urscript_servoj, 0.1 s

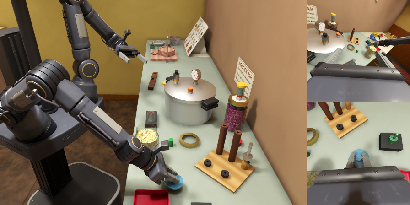R joints -8 59 -8 79 64 14 82, 682 -58 61, 56 43 -71, 61 -79 0, 20. L joints 60 -17 -18 138 66 79 58, 287 333 299, 89 -37 -25, -29 -91 29, 110. Torso joints 491. Base. Camera 888 -599 723, -41 75 -52, 88 48 0
servoj([-0.1444, 1.0282, -0.1374, 1.3871, 1.1230, 0.2426, 1.4387]) # right
rq_move(208) # right
servoj([1.0436, -0.3039, -0.3069, 2.4082, 1.1465, 1.3771, 1.0188]) # left
rq_move(0) # left
set_torso([0.491])
set_base([0.000, 0.000, 0.0000])

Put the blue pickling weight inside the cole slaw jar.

servoj([-0.2724, 0.9359, -0.2754, 1.4227, 1.0638, 0.3232, 1.5997]) # right
rq_move(255) # right
set_base([0.000, 0.000, -0.0001])
